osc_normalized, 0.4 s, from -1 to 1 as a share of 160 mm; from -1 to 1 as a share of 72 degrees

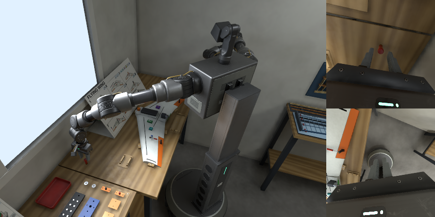R 402 -285 171, 0 0 -100, -37 -93 0, 12. L 299 778 64, 0 1 -100, 82 58 0, 39. Base. Camera -619 877 1116, 63 -46 -62, -56 -83 4

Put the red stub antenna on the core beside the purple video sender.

[0.000, 0.000, 0.000, 0.000, 0.000, 0.000, 0.79, 0.000, -0.004, -0.156, 0.000, 0.000, 0.000, 0.29, 0.000, 0.000, 0.000]
